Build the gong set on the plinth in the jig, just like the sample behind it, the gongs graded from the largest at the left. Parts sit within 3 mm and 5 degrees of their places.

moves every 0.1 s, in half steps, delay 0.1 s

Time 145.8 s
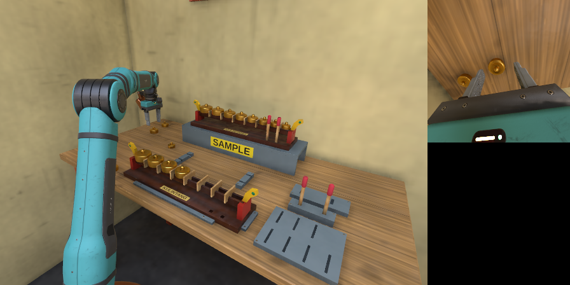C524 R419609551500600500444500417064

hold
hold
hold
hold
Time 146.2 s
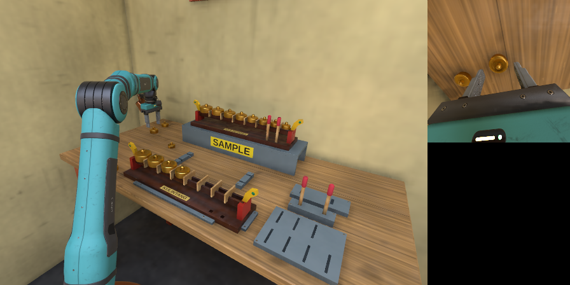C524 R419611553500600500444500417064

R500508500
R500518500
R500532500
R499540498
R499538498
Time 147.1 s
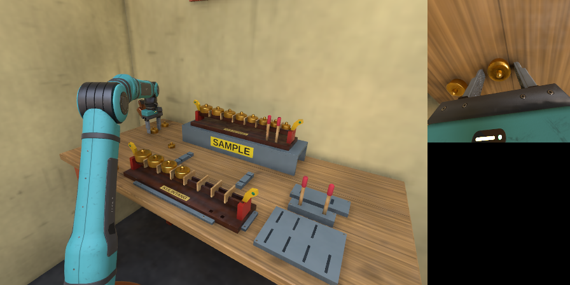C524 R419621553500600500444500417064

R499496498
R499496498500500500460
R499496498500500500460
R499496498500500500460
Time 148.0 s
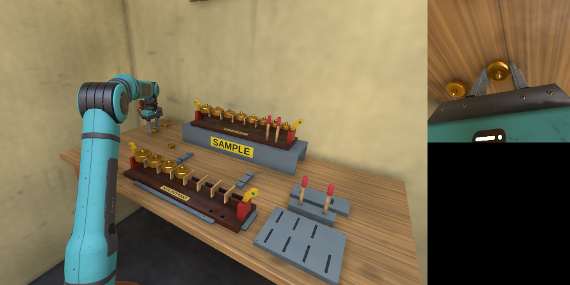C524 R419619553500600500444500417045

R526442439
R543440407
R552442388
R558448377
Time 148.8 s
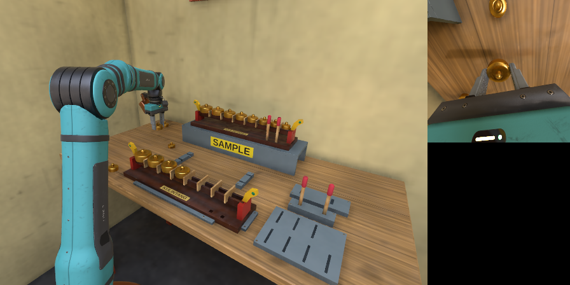C524 R435603520500600500444500417045

R560464367
R562466366
R562466366
R562468366
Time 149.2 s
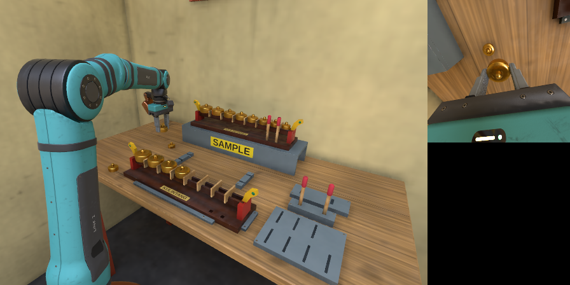C524 R445598498500600500444500417045

R562470366
R562472366
R562472366
R562474366
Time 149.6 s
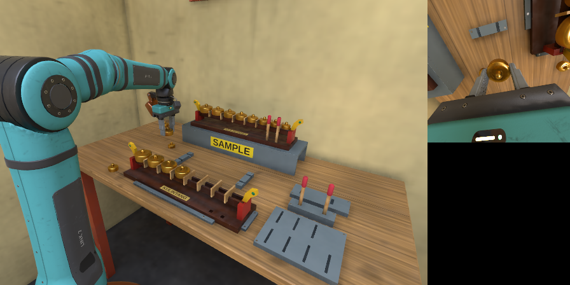C524 R455594479500600500444500417045

R562476366
R562478366
R564480366
R564484366
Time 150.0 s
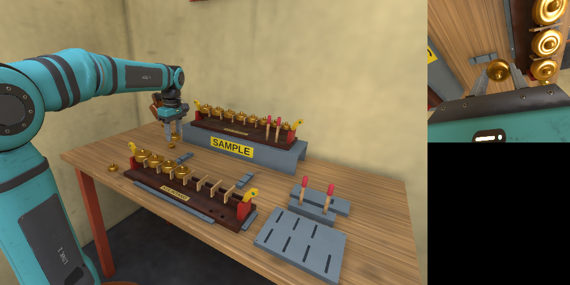C524 R466590454499600500444500417045

R564486366
R564490366499500498500
R563492364
R564500366
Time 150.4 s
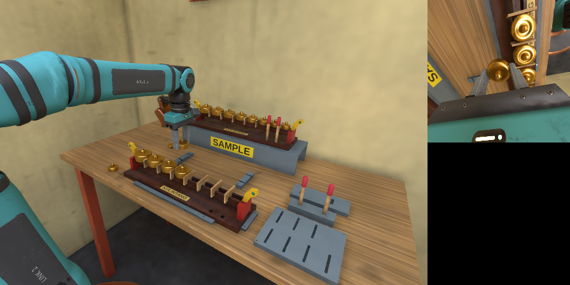C524 R477589432499600501444500417045

R563508368
R557522380
R547534397
R533542429
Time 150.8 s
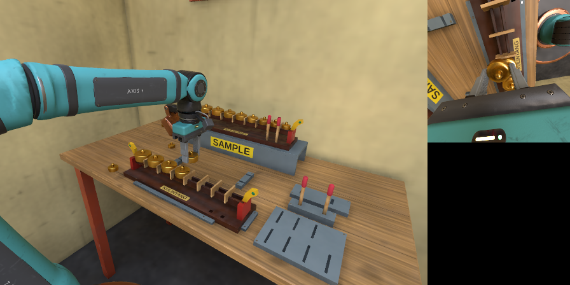C524 R487592412499600501444500417045

R519544459
R510530483
R504516494
hold
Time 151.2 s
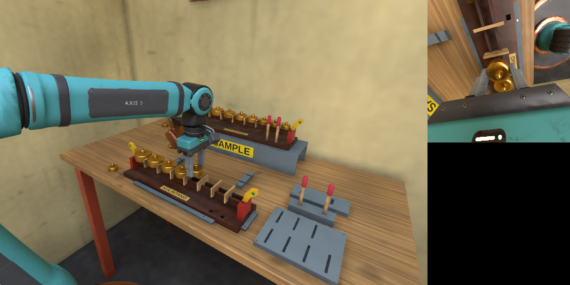C524 R489598407500600500444500417045

hold
hold
R497502499
R497506499
R497512499
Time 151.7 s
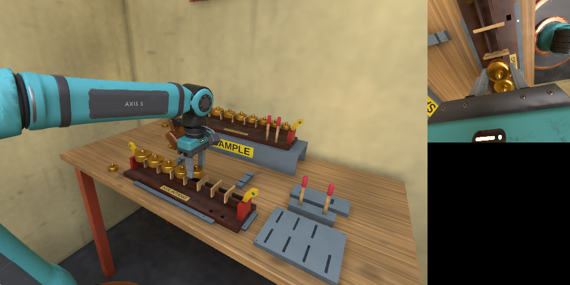C524 R489599407500600500444500417045

R497516499
R497518499
R499520498
R500518500
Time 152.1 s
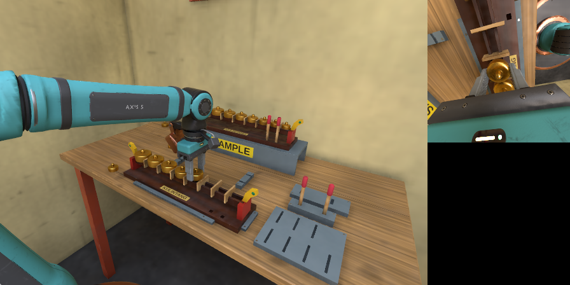C524 R489602407500600500444500417045

R500516500
R497510499
R497506499
hold
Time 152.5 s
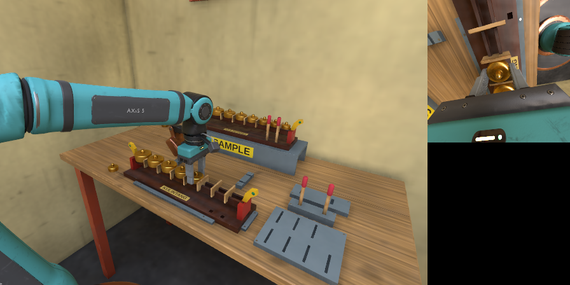C524 R489604407500600500444500417045

hold
R499500498500500500511
hold
hold
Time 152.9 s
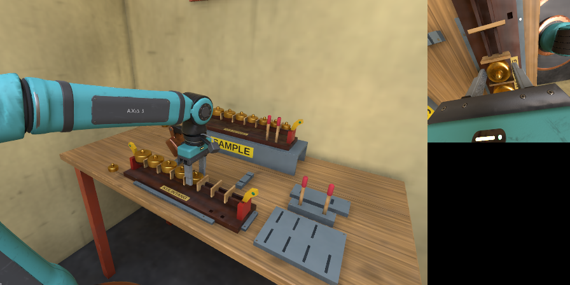C524 R489604407500600500444500417056

hold
R497488499
R498474501
R493452509
R484434524
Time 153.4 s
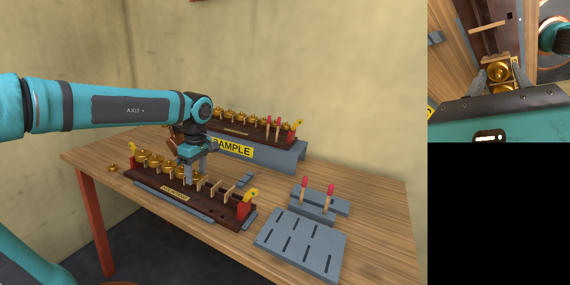C524 R489602407500600500444500417056

R472430551502500499503
R455438583
R444454607
R437468621
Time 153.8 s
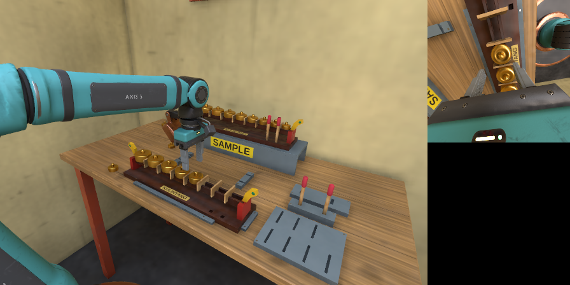C524 R484592417501600501444501417059

R435478626
R435486631
R435492631501500502500
R435496633
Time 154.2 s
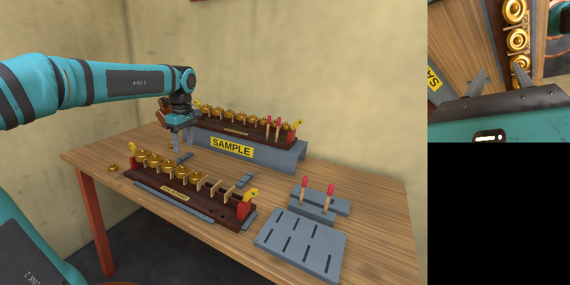C524 R474588438501600500444501417059

R438500634
R441504635
R442506634
R442508634
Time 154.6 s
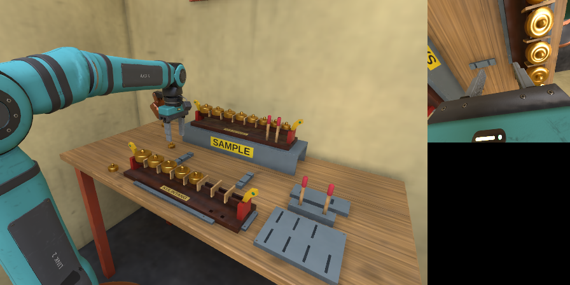C524 R464588460501600500444500417059

R445510635
R447510634
R450512635
R450512635
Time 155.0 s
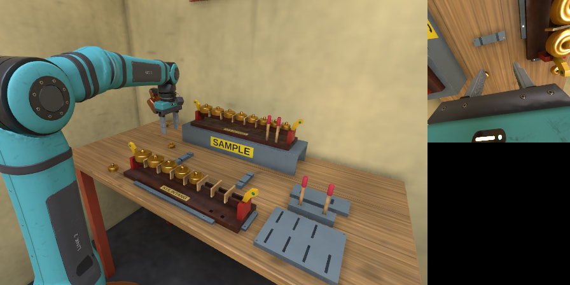C524 R455590483500600500444500417059

R452514636
R455516637
R457518636
R457518636
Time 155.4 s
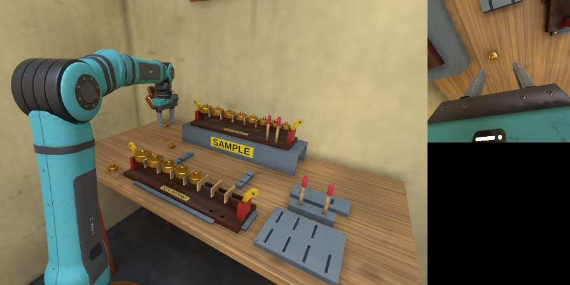C524 R447593505500600500444500417059

R458518636
R460520635
R463522636
R463524636
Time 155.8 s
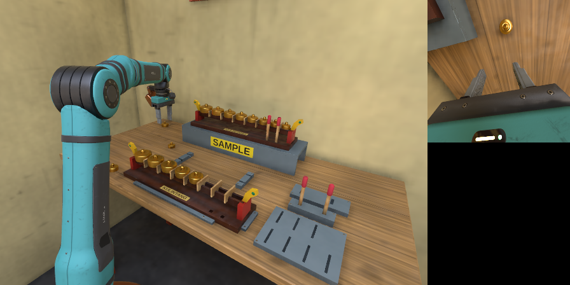C524 R440596528500600500444500417059

R464524638
R466526637
R469530635
R471532635
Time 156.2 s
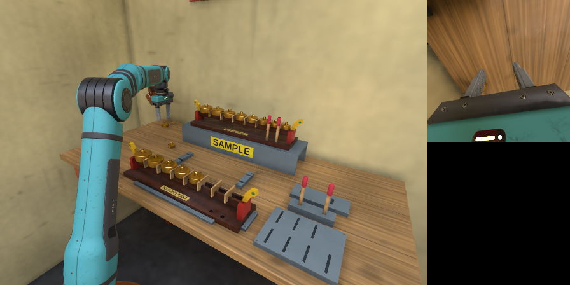C524 R435600552500600500444500417059

R472536627
R477538617
R482538590
R488538562
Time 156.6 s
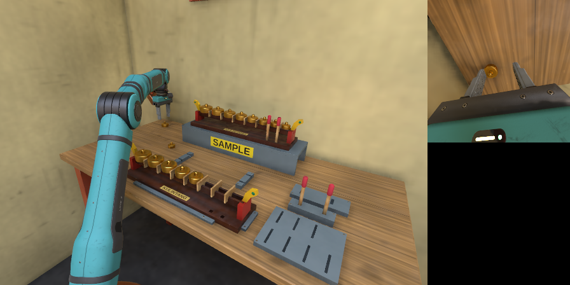C524 R431606571500600500444500417059

R492530532
R497518512
hold
hold
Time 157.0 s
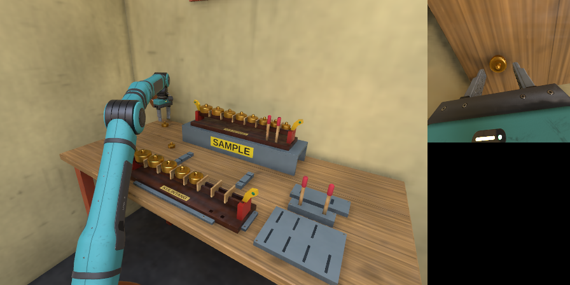C524 R429612579500600500444500417059

hold
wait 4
R500494496
hold
hold
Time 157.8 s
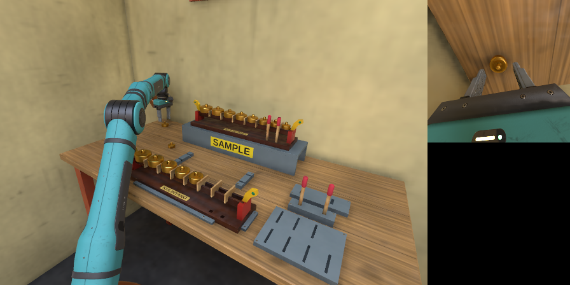C524 R429612579500600500444500417059

hold
hold
R499464498
R499432498
R498404496
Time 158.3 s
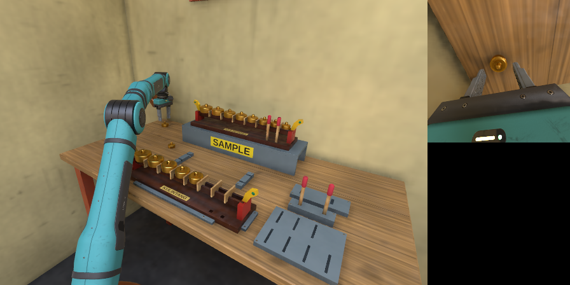C524 R429608579500600500444500417059

R498398496
R498396496
R498396496
R499394498
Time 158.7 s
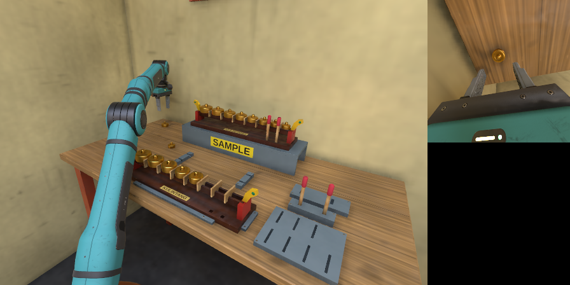C524 R429593579500600501444501417059

R499396498
R500408496
R500438496
R502500504500500500500
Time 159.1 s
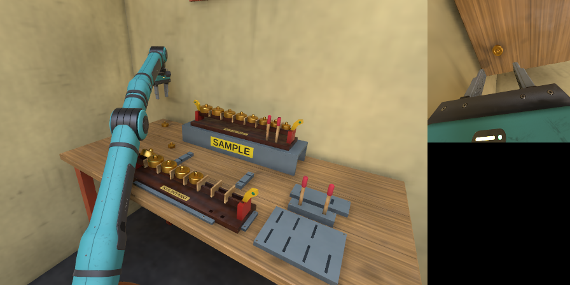C524 R428578578500600502444502417059

hold
R501498502500500500500
hold
R502500504500500500500
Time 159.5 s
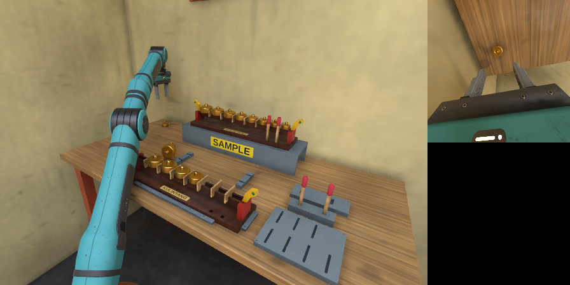C524 R429578578500600502444502417059

R502500499
hold
hold
R500496496
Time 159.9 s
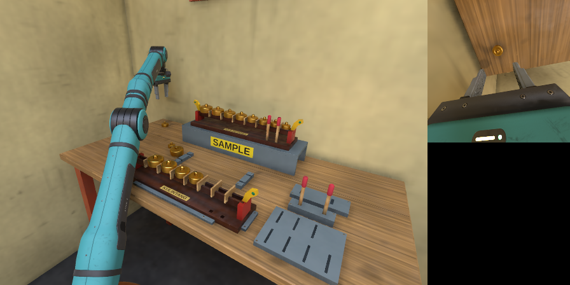C524 R428578578500600502444502417059

R497490493
R495486489
R494482485
hold
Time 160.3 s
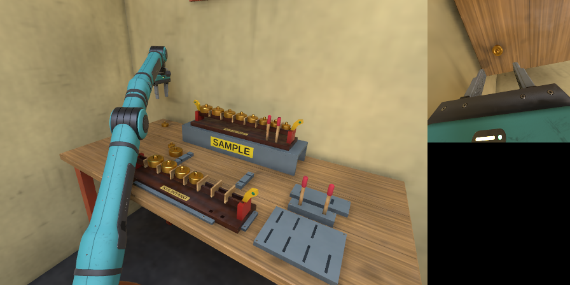C524 R429577578500600502444501417059

hold
hold
hold
R498496496 B500500500
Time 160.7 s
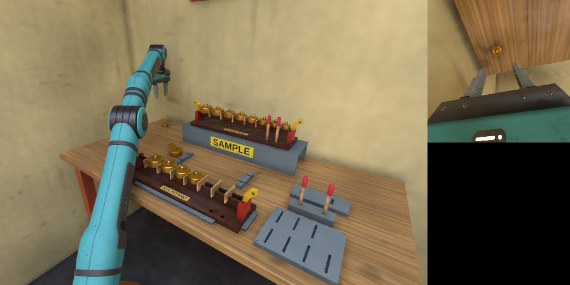C524 R428576576500600502444502417059

B499502500
B498505500
B497506500
B498506500
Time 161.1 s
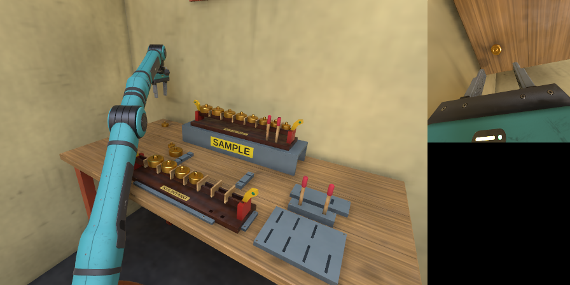C524 R426576578500600502444502417059

hold
hold
hold
B499501500
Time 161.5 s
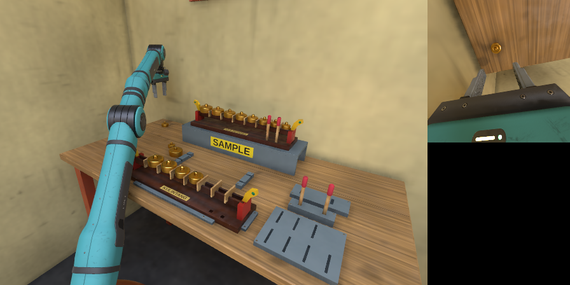C524 R426576578500600502444502417059

hold
B499502500
hold
B499502500
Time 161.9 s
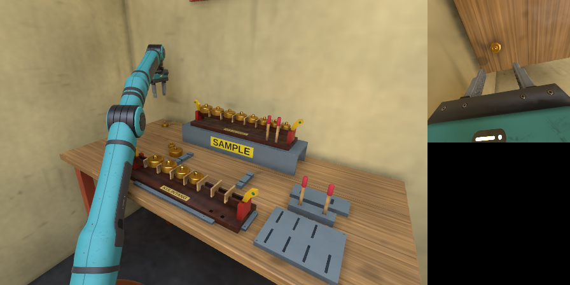C524 R425576578500600502444502417059

B499502500
B499503500
B499503500
B498503500
